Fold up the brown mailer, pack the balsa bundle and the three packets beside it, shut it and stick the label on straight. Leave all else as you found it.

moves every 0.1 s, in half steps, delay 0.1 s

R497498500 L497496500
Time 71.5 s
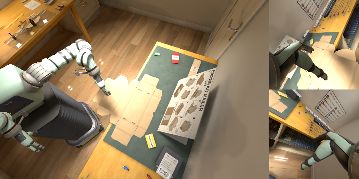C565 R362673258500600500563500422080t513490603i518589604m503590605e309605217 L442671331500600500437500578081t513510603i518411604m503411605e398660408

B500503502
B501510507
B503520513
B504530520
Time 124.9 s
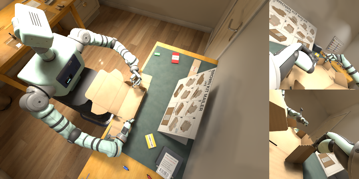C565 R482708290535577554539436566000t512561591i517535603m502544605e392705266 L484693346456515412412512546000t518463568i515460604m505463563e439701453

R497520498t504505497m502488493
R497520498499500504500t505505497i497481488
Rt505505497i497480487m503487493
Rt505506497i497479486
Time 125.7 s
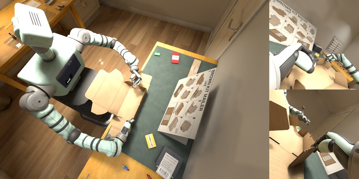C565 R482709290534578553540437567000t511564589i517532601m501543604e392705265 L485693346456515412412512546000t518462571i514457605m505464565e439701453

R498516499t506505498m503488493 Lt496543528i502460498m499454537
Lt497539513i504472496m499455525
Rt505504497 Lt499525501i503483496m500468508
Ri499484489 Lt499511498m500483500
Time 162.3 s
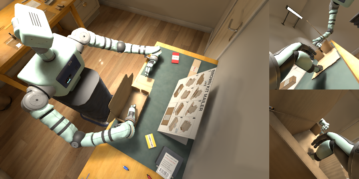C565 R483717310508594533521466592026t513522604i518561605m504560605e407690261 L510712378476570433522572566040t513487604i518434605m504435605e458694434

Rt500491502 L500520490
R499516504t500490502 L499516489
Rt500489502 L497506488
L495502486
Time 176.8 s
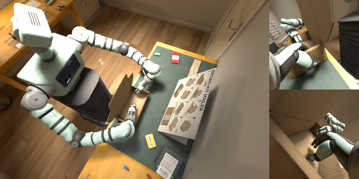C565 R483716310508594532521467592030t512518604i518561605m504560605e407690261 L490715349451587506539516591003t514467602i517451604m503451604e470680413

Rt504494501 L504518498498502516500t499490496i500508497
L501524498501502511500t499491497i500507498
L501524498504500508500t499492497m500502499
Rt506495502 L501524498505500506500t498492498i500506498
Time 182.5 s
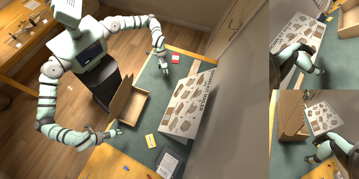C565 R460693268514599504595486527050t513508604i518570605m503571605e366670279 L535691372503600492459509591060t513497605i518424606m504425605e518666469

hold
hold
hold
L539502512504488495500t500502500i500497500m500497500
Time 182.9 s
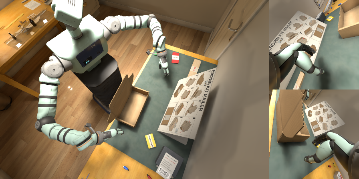C565 R461693269513599504595486527050t513508604i518570605m503571605e366670279 L536692372503600492459509591060t513497605i518424606m504425605e518666469

L580510527508476493500t500507500i500493500m500492500
L597514532508472493500
L599514532509470492500
L595514531509470492500
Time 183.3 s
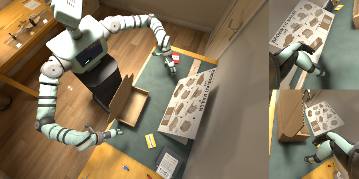C565 R461693269513599504595486527050t513508604i518570605m503571605e366670279 L554694378508600498445506583073t512504605i518418606m504418605e518665468

L589512529509472492500
L589510529512470491500
L592510529512470491500
L595512528511472493500
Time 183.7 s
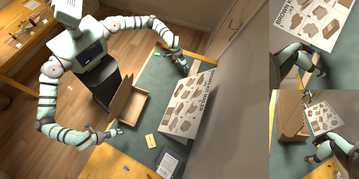C565 R461693269513599504595486527050t513508604i518570605m503571605e366670279 L574698384512599508428503569075t512504605i518417605m504417605e521665462

L595514528511470493500
L593514530512470494500
L587514528512472494500
L565526520509480495500
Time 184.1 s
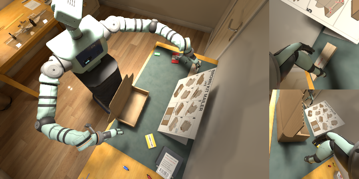C565 R461693269513599504595486527050t513508604i518570605m503571605e366670279 L596701391511597519415500552075t512504605i518417605m504417605e523666450

L540536514504488495500
L517524508
hold
L498498503501500498500
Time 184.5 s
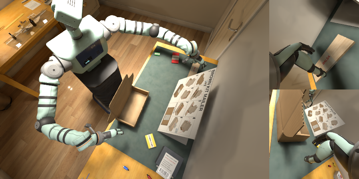C565 R461693269513599504595486527050t513508604i518570605m503571605e366670279 L604708393512597523411500545075t512504605i518417605m504417605e524667445

hold
L498500499t500498500i500502500m500502500
L494518495t500497500
L491536493t500499500m500503500
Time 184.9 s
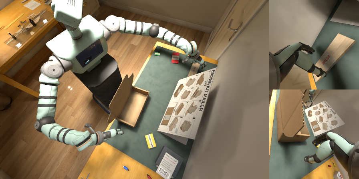C565 R461693269513599504595486527050t513508604i518570605m503571605e366670279 L604708393512597523411500545073t513503605i518419606m504418605e523668445

L492536494t500499500m500501500
L494526498t500494501i500504501m500503501
L497520500t500499500i501500500m500501500
L499518502t500495500i500503500m500503500
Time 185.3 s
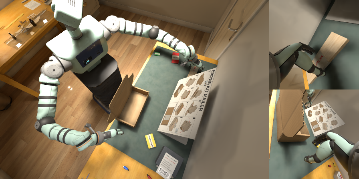C565 R461693269513599504595486527050t513508604i518570605m503571605e366670279 L603716392512597523411500545069t513501605i517420606m504420605e523671444

Lt500491501i500506501m500504500
L496500502t500501499i500500499m499500500
Lt500500499i500500499m500501500
Lt500497500i500502500m500502500
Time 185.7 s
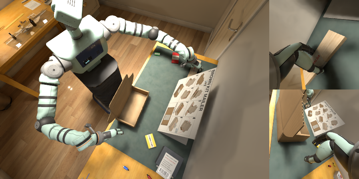C565 R461693269513599504595486527050t513508604i518570605m503571605e366670279 L603719392512597523411500545060t513496605i518424606m503423605e522672443

Lt500488500i500508501m500506500
Lt501486499i500509500m500507499
Lt500500499i500502499m500503500
Lt500501500i500498500m500501500
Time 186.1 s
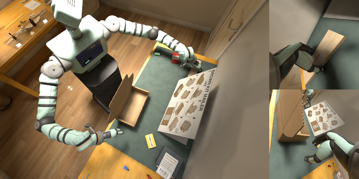C565 R461693269513599504595486527050t513508604i518570605m503571605e366670279 L603718392512597523411500545051t513490605i518427606m504427605e522672443

Lt500494500i500501500m500502500
Lt501487499i500505500m500503500
Li500507500m500504500
Lt500487498i500509499m500507499
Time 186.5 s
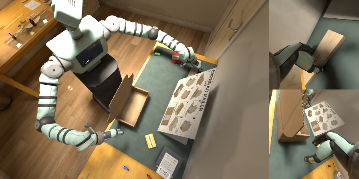C565 R461693269513599504595486527050t513508604i518570605m503571605e366670279 L603718392512597523411500545050t513490605i518427606m504427605e522672443

Lm500508499
Lt500487498
hold
hold
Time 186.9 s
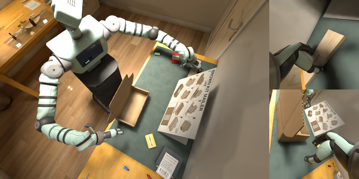C565 R461693269513599504595486527050t513508604i518570605m503571605e366670279 L603718392512597523411500545049t513490604i518428605m503428605e522672443

hold
hold
L498494503
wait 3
L493462502
L485430503500504500500
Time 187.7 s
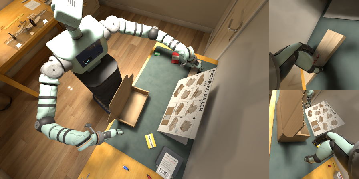C565 R461693269513599504595486527050t513508604i518570605m503571605e366670279 L603717393512597523411500545049t513490604i518428605m503428605e523671445

L468432508500524500500
L453444514500544500500
L441452520500558500500
L434456520500562503500
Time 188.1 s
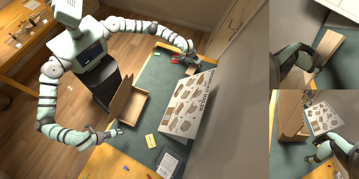C565 R461693269514599504595486527050t513508604i518570605m503571605e366670279 L595704394518596520424501565049t513490604i518428605m503428605e521666460

L427462509500564503500
L420466496499564502500
L421472481500560503500
L422480470500556503500
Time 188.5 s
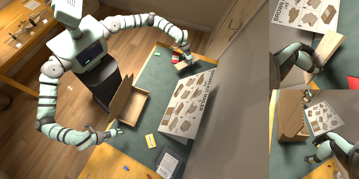C565 R461693269513599504595486527050t513508604i518570605m503571605e366670279 L579696395525596510462501593049t513490604i518428605m503428605e518661471

L426486462500552503500
L427488453499550502500
L426490445499550502500
L421494438500550503500
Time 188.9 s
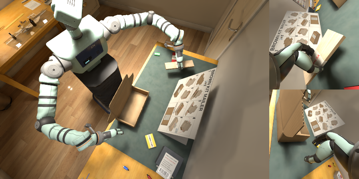C565 R461693269513599504595486527050t513508604i518570605m503571605e366670279 L563694385527596500501500600049t513490604i518428605m503428605e518663470

L419498434500550500500
L420496430500548500500
L419496429499548502500
L419498432499550502500
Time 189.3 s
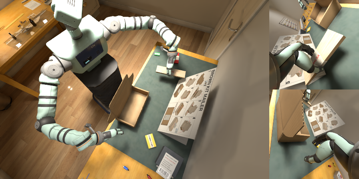C565 R461693269513599504595486527050t513508604i518570605m503571605e366670279 L546693370525596491537499593049t513490604i518428605m503428605e521667459

L419498434500550500500
L419496434500548500500
L419498434500550503500
L418498433500552503500e499518408
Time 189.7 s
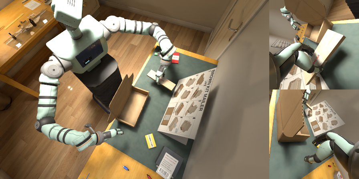C565 R461693269513599504595486527050t513508604i518570605m503571605e366670279 L528694354519596482569499572049t513490604i518428605m503428605e523669443

L416498432500554500500
L415498434498556499500
L415498436499556502500
L416498439499556502500
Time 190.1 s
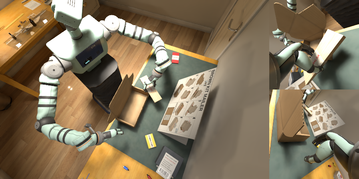C565 R461693269513599504595486527050t513508604i518570605m503571605e366670279 L509694338510597476593499537049t513490604i518428605m503428605e521671421

L416500439500558500500
L417500438500556500500
L417498438498556499500
L422498444498552499500
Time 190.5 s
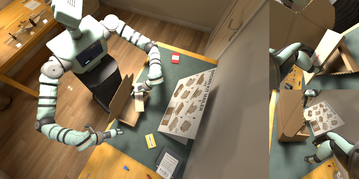C565 R461693269513599504595486527050t513508604i518570605m503571605e366670279 L490695324498597475600500493049t513490604i518428605m503428605e512667398

L452498467498532499500
L483496492
hold
hold
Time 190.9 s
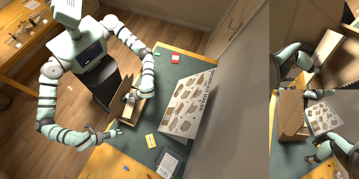C565 R461693269514599504595486527050t513508604i518570605m503571605e366670279 L481695317494597475596499473049t513490604i518428605m503428605e507665390

hold
hold
L499498502
L500498503
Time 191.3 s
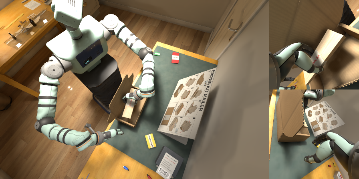C565 R461693269514599504595486527050t513508604i518570605m503571605e366670279 L481695317494597475596499473049t513490604i518428605m503428605e507665390

L502498504
hold
hold
hold
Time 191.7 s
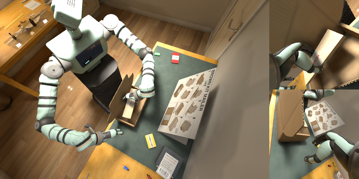C565 R461693269514599504595486527050t513508604i518570605m503571605e366670279 L482695317494597475596499473049t513490604i518428605m503428605e507665390

L502522504
L503546502
L503554502
L504554505
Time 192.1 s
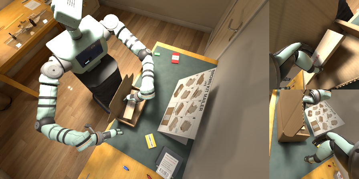C565 R461693269514599504595486527050t513508604i518570605m503571605e366670279 L482704317494597475596500473049t513490604i518428605m503428605e505670391

L504554505500500500500
L504552505
L502540504
L500526503t500489499i499505500m500504499
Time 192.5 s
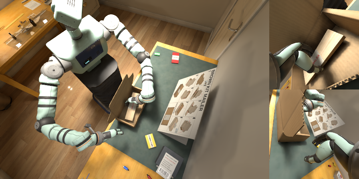C565 R461693269514599504595486527050t513508604i518570605m503571605e366670279 L483716318493597475596500473049t513490604i518428605m503428605e503676391

L499512504t500496500i500502500m500502500
L499502504t500501500i500499500m500499500
Lt500501500i500499500m500499500
Lt500502500i500498500m500498500
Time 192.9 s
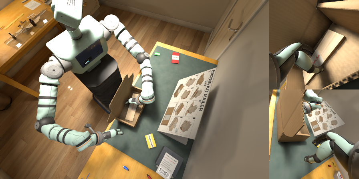C565 R461693269514599504595486527050t513508604i518570605m503571605e366670279 L483718318493597475596500473053t513492604i518427605m503427605e502677391

Lt500502500i500497500m500497500
Lt500507500i500495500m500495500
Lt500507500m500495500
Lm500497500
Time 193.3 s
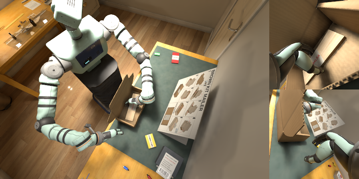C565 R461693269514599504595486527050t513508604i518570605m503571605e366670279 L483718318494597475596500473062t513497605i518422605m503422605e502677391

Lm500499500
hold
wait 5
L499462504
L501428506
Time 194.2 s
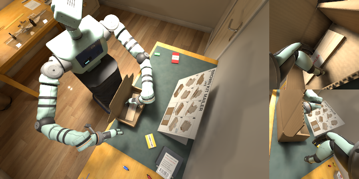C565 R461693269514599504595486527050t513508604i518570605m503571605e366670279 L483715318494597475596499473066t513500604i518422605m503421605e503675392

L504422508
L512428514500496500500t500503500i500497500m500498500
L529440531499474502500t500505500i500495500m500495500
L547452547499452502500
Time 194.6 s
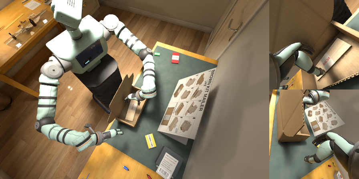C565 R461693269514599504595486527050t513508604i518570605m503571605e366670279 L487699321496597474598499482071t513502604i518419605m503419605e510669396

L560462560500442503500
L567468567500438503500
L569476571500438500500
L569480574500438500500e526504604
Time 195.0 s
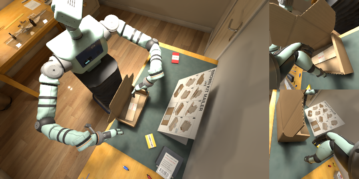C565 R461693269514599504595486527050t513508604i518570605m503571605e366670279 L501692335508596475596499529076t513505604i518417605m503417605e521670419

L568486576502440501500
L562494576502440501500
L556500571500438500500
L551504568500438500500
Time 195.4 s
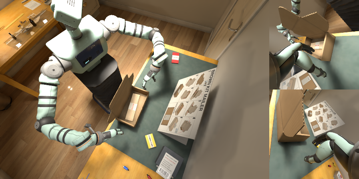C565 R461693269514599504595486527050t513508604i518570605m503571605e366670280 L514691349518596480576500565076t513505604i518417605m503417605e523670438

L550508569500438500500
L549510571500440500500e485492585
L549512574500440500500
L551516575500438500500
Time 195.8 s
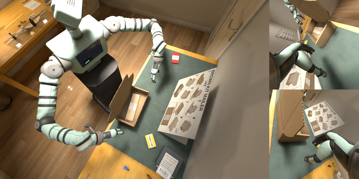C565 R461693269514599504595486527050t513508604i518570605m503571605e366670280 L528694367525596492531500595076t513505604i518417605m503417605e520666463

L549516574500438500500
L547514573500438500500
L547512570500438500500
L548512568503438500500e483482538
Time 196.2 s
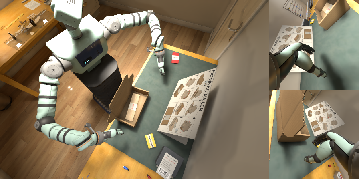C565 R461693269514599504595486527050t513508604i518570605m503571605e366670280 L539698384525597503483501599076t513505604i518417605m503417605e515660478

L553512572503438500500e484486530
L558510576501438498500
L559508577500438500500
L559506574501436498500
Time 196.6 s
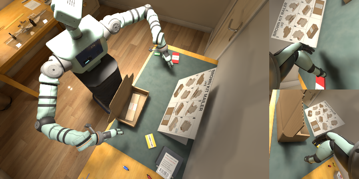C565 R461693269514599504595486527050t513508604i518570605m503571605e366670280 L551700400520597515440500580076t513505604i518417605m503417605e511655485

L559504571501436498500
L558504568501436498500
L557504567503436500500
L552506563502440501500
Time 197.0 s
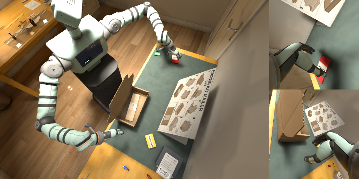C565 R461693269513599504595486527050t513508604i518570605m503571605e366670280 L564702416511597523409500542076t513505604i518417605m503417605e511653485

L539520548500456500500
L524532531501474498500
L511522516503488500500
L501506506
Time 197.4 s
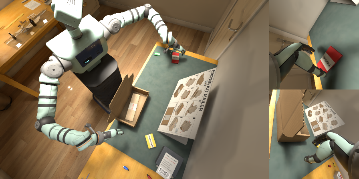C565 R461693269513599504595486527050t513508604i518570605m503571605e366670280 L571707424505597525402500520076t513505604i518417605m503417605e511657484

hold
hold
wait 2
L497498498
hold
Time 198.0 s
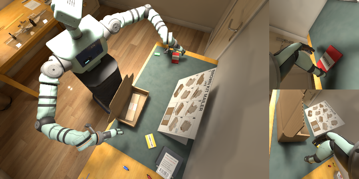C565 R461693269513599504595486527050t513508604i518570605m503571605e366670280 L571708423505597526402500520076t513505604i518417605m503417605e511657484

L497496500
hold
hold
L497518500t500498500i500502500m500502500
L497538498t500495501i500504501
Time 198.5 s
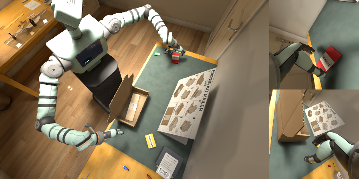C565 R461693269513599504595486527050t513508604i518570605m503571605e366670280 L570709423505597526402500520075t513504605i518417605m503417605e511658484

L497536498t500498500i500503500m500502500
L496528499t500498500i500502500
L497522500t500493500i500505500m500503500
L497518500t500501500i500501500m500501500
